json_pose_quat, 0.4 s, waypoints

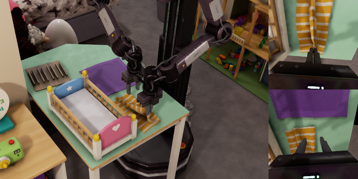R 233 73 793, 0 0 -100, -100 0 0, 45. L 279 244 806, 0 0 -100, -100 0 0, 3. Base. Camera 1088 1102 1964, -48 -58 -66, -79 62 4
{"right": {"position": [0.233, 0.073, 0.793], "rotation": [0.001, 0.706, -0.708, 0.001], "gripper": 0.045}, "left": {"position": [0.279, 0.244, 0.806], "rotation": [0.001, -0.708, 0.706, 0.000], "gripper": 0.003}, "base": [0.000, 0.000, 0.000]}

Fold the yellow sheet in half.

{"right": {"rotation": [0.000, 0.706, -0.708, 0.000]}, "left": {"position": [0.254, 0.237, 0.824], "gripper": 0.004}}
